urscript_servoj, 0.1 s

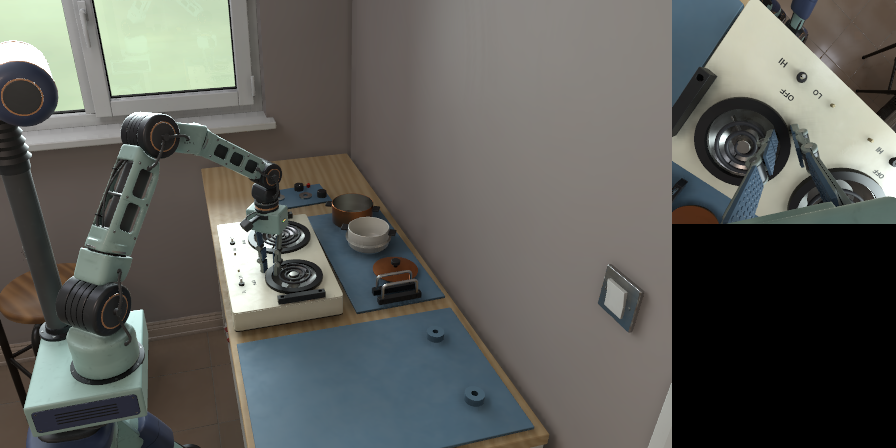R joints -51 33 -15 96 11 53 -24, 429 330 93, -1 0 -100, -83 56 0, 26. Torso joints 353. Base. Camera 253 -1064 1009, 22 84 -49, 97 -25 0
servoj([-0.8874, 0.5836, -0.2681, 1.6688, 0.1893, 0.9181, -0.4260])
rq_move(208)
set_torso([0.353])
set_base([0.000, 0.000, 0.0000])

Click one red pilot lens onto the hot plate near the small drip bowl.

servoj([-0.8885, 0.5751, -0.2694, 1.6662, 0.1859, 0.9287, -0.4234])
rq_move(195)
